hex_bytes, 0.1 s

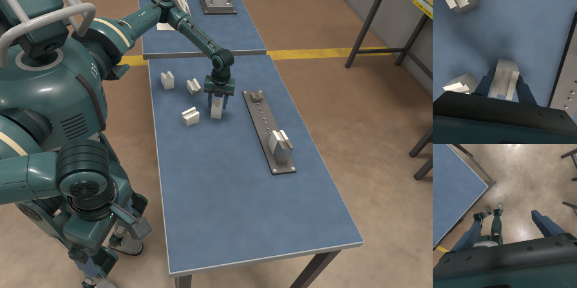R -141 564 255, 0 100 0, -32 0 -95, 110. L 79 865 960, 0 100 1, 100 1 -8, 47. Base. Camera 1813, 7 75 66, 100 -9 0

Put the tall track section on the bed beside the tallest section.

800800800800800800000800800800800800800AEC800800800
